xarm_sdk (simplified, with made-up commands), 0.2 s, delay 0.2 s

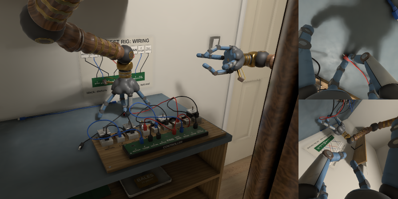R 583 -326 253, 33 94 0, 0 0 100, 24, tips 0 -22 179, 146 0 157, 0 22 179, -143 0 160. L 713 39 6, 0 0 -100, 100 -3 0, 7, tips 0 13 178, 131 0 168, 0 -13 178, -132 0 169. Base. Camera -176 386 451, 82 -44 -37, -47 -88 1
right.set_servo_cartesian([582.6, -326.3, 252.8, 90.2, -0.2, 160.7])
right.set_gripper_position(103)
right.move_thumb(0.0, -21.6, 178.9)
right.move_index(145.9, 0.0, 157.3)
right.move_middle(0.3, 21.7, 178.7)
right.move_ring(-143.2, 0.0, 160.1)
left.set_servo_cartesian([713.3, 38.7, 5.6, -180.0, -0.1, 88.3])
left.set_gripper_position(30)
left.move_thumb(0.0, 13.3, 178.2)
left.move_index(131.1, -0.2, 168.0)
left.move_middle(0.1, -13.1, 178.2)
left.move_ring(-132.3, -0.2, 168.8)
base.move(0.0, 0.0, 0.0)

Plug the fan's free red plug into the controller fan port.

right.set_servo_cartesian([582.6, -326.1, 252.8, 90.2, -0.2, 160.7])
right.set_gripper_position(105)
right.move_thumb(0.0, -22.1, 178.4)
right.move_index(145.5, 0.0, 157.5)
right.move_middle(0.3, 21.7, 178.4)
right.move_ring(-147.3, 0.0, 156.0)
left.set_servo_cartesian([713.0, 39.5, 12.6, -179.9, -0.1, 88.3])
left.set_gripper_position(0)
left.move_thumb(0.0, 4.1, 173.2)
left.move_index(119.9, -0.1, 174.7)
left.move_middle(0.1, 0.5, 170.2)
left.move_ring(-125.6, -0.2, 172.8)
base.move(0.1, -0.1, 0.0)
